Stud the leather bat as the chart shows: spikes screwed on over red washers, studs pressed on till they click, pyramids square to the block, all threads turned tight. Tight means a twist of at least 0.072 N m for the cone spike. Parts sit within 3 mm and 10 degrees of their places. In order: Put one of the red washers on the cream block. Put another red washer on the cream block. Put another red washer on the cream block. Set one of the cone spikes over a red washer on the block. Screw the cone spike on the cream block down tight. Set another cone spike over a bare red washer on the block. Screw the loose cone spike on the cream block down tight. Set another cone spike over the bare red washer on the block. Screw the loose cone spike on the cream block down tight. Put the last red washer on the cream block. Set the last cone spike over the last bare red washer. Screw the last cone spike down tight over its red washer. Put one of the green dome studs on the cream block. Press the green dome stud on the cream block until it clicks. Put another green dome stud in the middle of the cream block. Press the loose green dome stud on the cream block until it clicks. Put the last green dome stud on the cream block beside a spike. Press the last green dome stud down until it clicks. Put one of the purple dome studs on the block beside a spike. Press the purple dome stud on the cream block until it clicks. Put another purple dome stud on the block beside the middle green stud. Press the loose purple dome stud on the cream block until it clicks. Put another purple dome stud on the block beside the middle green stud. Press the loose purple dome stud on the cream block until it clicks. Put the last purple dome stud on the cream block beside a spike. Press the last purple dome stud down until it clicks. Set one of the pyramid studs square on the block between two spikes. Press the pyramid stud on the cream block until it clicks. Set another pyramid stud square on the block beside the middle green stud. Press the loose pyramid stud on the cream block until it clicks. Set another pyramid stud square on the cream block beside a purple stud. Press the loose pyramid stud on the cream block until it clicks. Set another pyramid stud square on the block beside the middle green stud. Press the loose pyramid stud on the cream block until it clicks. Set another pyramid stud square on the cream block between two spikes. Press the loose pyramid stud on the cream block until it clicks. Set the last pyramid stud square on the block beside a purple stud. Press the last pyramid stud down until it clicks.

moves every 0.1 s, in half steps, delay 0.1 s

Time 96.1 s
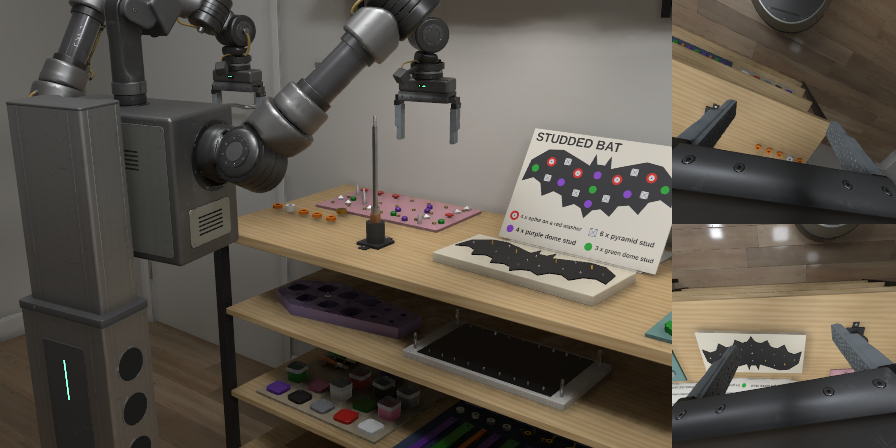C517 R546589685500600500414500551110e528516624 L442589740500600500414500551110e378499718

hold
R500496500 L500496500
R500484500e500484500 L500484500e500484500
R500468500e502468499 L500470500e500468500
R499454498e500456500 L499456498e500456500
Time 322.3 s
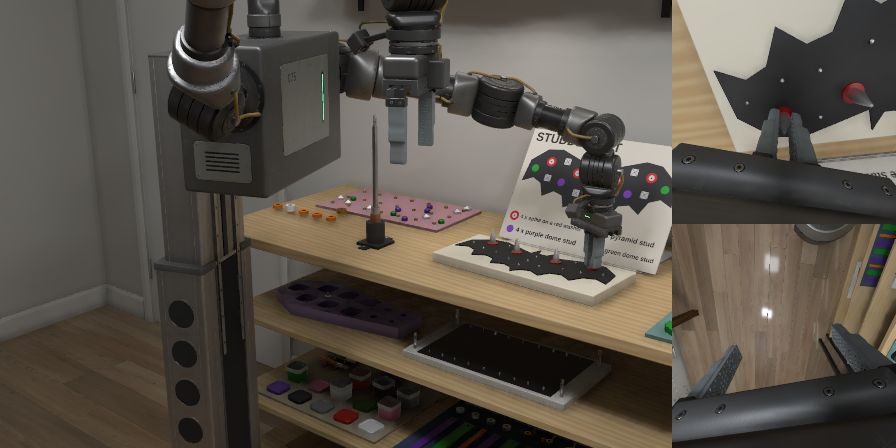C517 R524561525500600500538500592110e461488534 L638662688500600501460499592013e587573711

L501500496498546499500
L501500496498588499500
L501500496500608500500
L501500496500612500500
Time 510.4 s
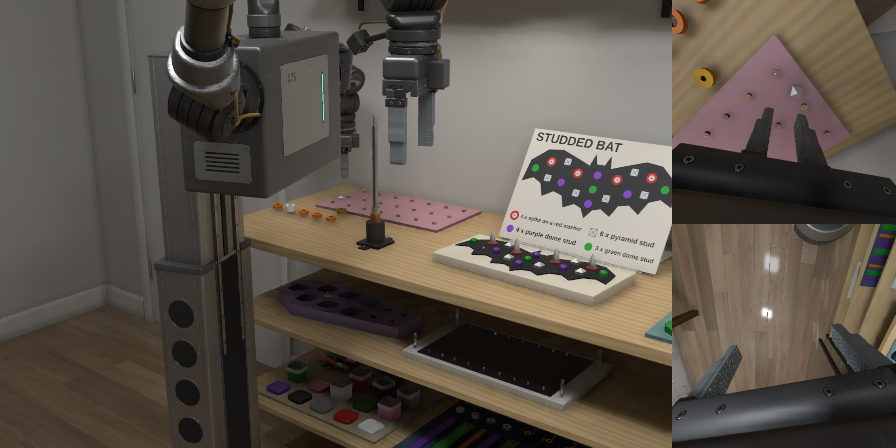C517 R523561525500600500538500592110e461488533 L502653860500600499506501600027e475554813

L494534509
L500518500
hold
hold
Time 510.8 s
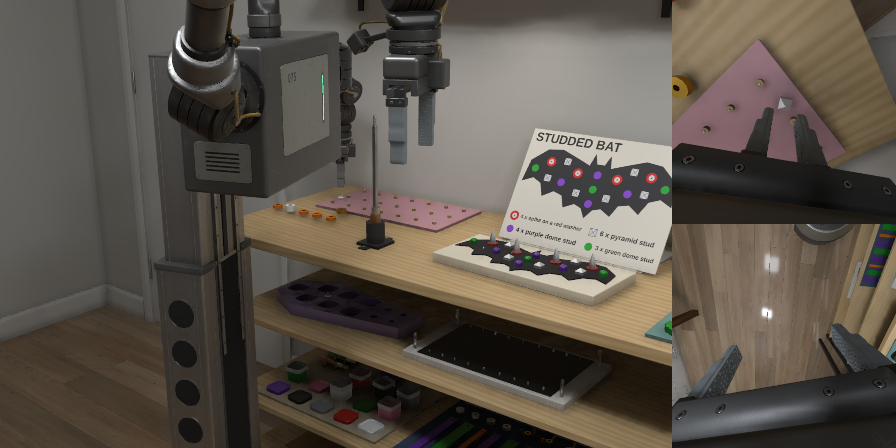C517 R524561525500600500538500592110e461488533 L501658861500600500505500600027e477557813

hold
L500508500
L499516502
L499526502
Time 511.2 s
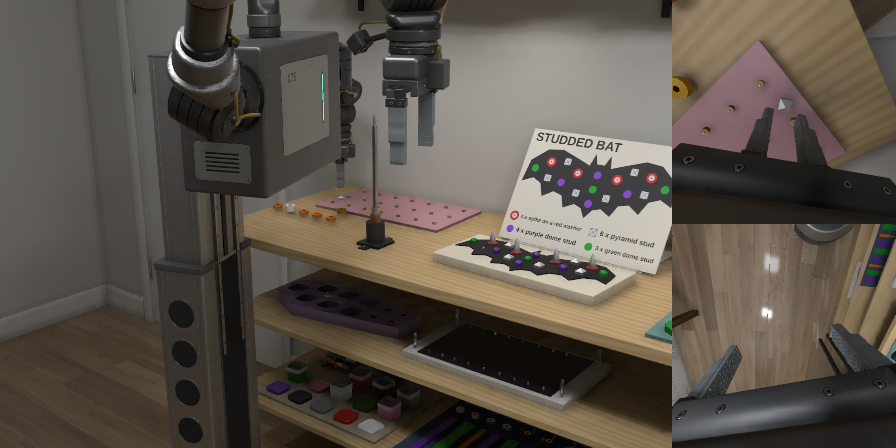C517 R523561525500600500538500592110e461488533 L501659861500600500504500600027e477559813

L499532502
L499532502
L500526500
L500520500
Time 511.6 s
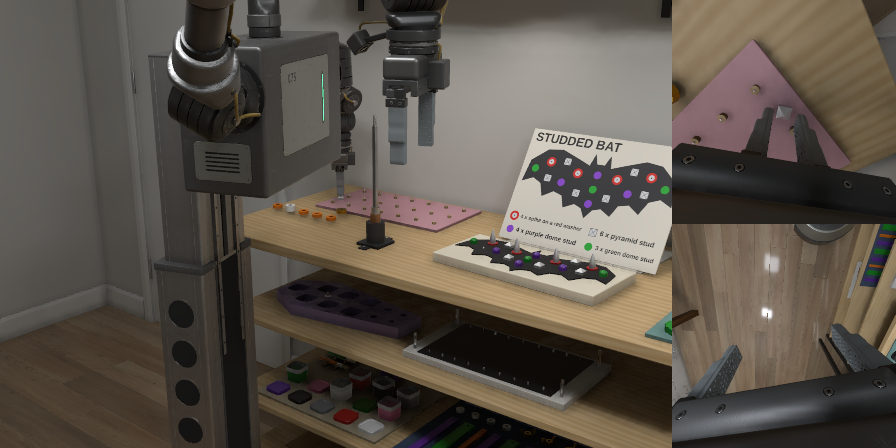C517 R524561525500600500538500592110e461488533 L501666861500600500504500600027e479564813

L500514500
hold
L500502500
L500500500500500500473
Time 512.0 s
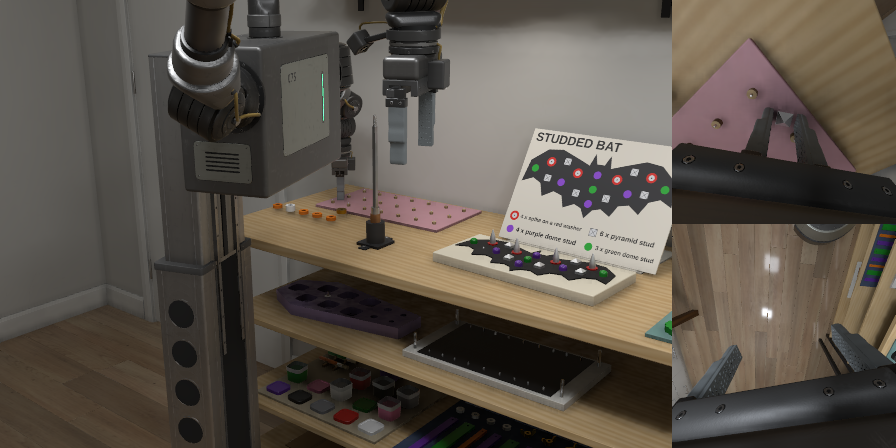C517 R524561525500600500538500592110e461488533 L501668861500600500505500600027e480565813

hold
hold
hold
hold
